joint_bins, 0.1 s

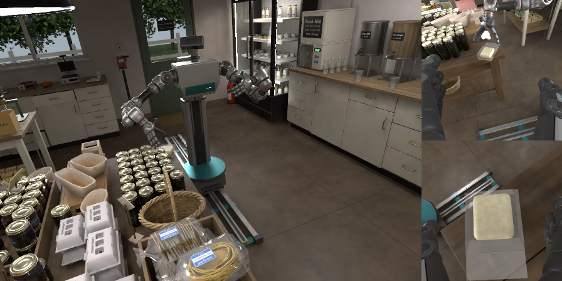R joints 12 61 -3 85 -86 77 -152, 543 -453 98, 33 52 -79, 84 -54 0, 126, tips 0 -83 141, 23 81 143, 0 81 143, -23 81 143. L joints 54 21 -24 81 -76 91 -157, 573 66 339, -14 -93 -35, -95 22 -22, 126, tips 0 76 145, 23 -74 147, 0 -74 147, -23 -74 147. Torso joints 678. Base. Camera 2130 -688 830, -84 31 -44, 38 92 -8

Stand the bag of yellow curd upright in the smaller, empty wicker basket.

129 124 125 126 125 125 127 255 128 128 128 128 128 128 128 128 128 128 128 128 128 128 128 128 128 128 128 255 128 128 128 128 128 128 128 128 128 128 128 128 128 128 128 128
